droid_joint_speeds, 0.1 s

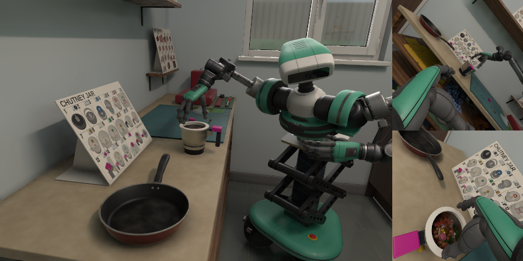R joints -33 147 69 83 91 -69 51, 685 -131 944, -1 -1 -100, 100 -2 -1, 96, tips 15 -10 123, 23 103 125, 6 105 125, -10 40 66, -21 39 59. L joints 57 129 -68 139 38 52 129, 379 228 904, -5 -100 -4, -100 5 2, 96, tips 15 22 118, 21 -115 119, 4 -116 120, -13 -116 117, -28 -112 96. Torso joints 77. Base. Camera 1300 718 1244, -56 -76 -32, -81 59 3

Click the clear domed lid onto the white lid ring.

[0.25, -0.55, -0.02, 0.51, 0.06, -0.11, -0.16, 0.24, 0.009, 0.021, 0.005, -0.001, -0.010, 0.003, 0.000, -0.020, 0.000, 0.000, 0.000, 0.000, 0.000, 0.000, 0.000, 0.00, -0.01, 0.01, 0.00, 0.00, -0.01, 0.00, 0.00, 0.000, 0.000, 0.000, 0.000, 0.000, 0.000, 0.000, 0.000, 0.000, 0.000, 0.000, 0.000, 0.000, 0.000, 0.000, 0.000, 0.000, 0.000, 0.00]
